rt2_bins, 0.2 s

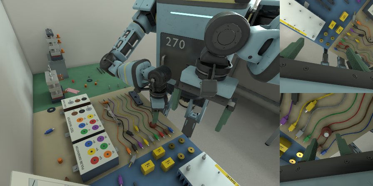R 280 -6 67, 0 0 -100, -77 -64 0, 48. L 393 180 268, 0 0 -100, 0 -100 0, 110. Base. Camera 717 234 529, -66 -50 -56, -62 78 4

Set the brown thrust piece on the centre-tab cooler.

0 128 128 118 128 128 128 144 128 128 128 128 128 128 0 128 128 128
